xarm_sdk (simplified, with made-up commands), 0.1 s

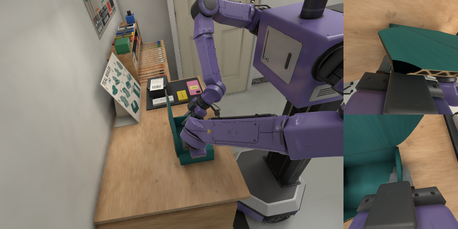R 500 -30 29, 69 -5 -72, -3 -100 3, 13. L 491 170 75, -2 -41 -91, -4 -91 41, 44. Base. Camera 552 578 642, 0 -74 -67, -98 13 -15
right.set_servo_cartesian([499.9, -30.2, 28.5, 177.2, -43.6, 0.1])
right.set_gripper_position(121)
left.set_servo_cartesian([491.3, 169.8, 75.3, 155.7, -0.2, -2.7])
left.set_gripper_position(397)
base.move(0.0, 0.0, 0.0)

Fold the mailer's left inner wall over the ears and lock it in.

right.set_servo_cartesian([502.7, -29.4, 21.2, 174.6, -44.8, 1.6])
right.set_gripper_position(45)
left.set_servo_cartesian([493.0, 167.6, 61.4, 159.7, 0.2, -2.6])
left.set_gripper_position(394)
